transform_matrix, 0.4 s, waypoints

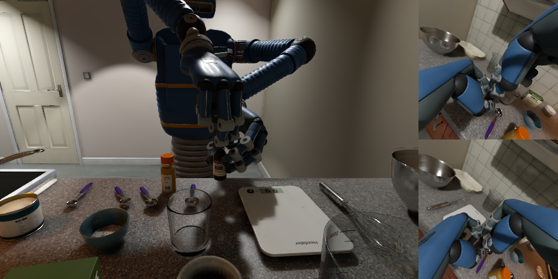R 869 -36 1066, 9 1 -100, 98 17 9, 10, tips 27 54 197, 42 88 199, 10 91 199, -18 68 90. L 865 -29 1011, 55 -63 -55, -76 -66 -1, 26, tips 27 -46 198, 42 -98 199, 11 -99 199, -18 -68 91. Camera 1339 -153 1214, -94 17 -30, 18 98 1
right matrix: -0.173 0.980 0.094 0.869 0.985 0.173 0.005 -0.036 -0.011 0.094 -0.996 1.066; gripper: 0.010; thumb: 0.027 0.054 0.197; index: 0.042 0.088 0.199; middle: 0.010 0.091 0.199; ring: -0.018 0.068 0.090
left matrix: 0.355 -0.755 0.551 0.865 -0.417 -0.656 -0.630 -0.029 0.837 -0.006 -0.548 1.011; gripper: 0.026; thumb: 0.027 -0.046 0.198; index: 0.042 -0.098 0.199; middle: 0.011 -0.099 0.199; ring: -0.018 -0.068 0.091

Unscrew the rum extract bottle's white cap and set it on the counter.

right matrix: -0.528 0.845 0.085 0.869 0.849 0.525 0.057 -0.037 0.003 0.102 -0.995 1.067; gripper: 0.000; thumb: 0.030 0.086 0.186; index: 0.038 0.073 0.193; middle: 0.009 0.076 0.192; ring: -0.018 0.067 0.091
left matrix: 0.306 -0.827 0.472 0.865 -0.457 -0.562 -0.689 -0.029 0.835 -0.005 -0.550 1.011; gripper: 0.011; thumb: 0.030 -0.079 0.187; index: 0.039 -0.082 0.194; middle: 0.010 -0.082 0.192
